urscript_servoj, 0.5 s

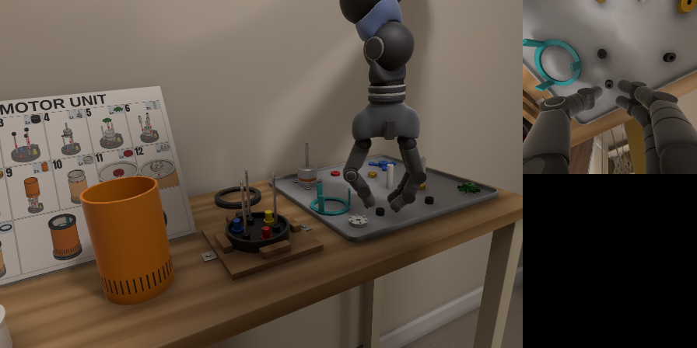R joints 84 50 -124 134 -63 -28 -47, 427 -260 44, -1 0 -100, -82 -57 1, 22, tips 0 -23 176, 15 22 178, -15 22 178. Torso joints 900. Base. Camera 163 308 307, 68 -66 -32, -71 -70 -7
servoj([1.4634, 0.8721, -2.1656, 2.3330, -1.1026, -0.4970, -0.8135])
rq_move(217)
set_thumb([0.000, -0.023, 0.176])
set_index([0.015, 0.022, 0.178])
set_middle([-0.015, 0.022, 0.178])
set_torso([0.900])
set_base([0.000, 0.000, 0.0000])

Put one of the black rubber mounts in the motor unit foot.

servoj([1.4296, 0.8666, -2.1667, 2.3039, -1.0772, -0.5191, -0.8431])
rq_move(220)
set_thumb([0.000, -0.021, 0.176])
set_index([0.015, 0.019, 0.178])
set_middle([-0.015, 0.019, 0.178])
set_base([0.000, 0.000, 0.0005])
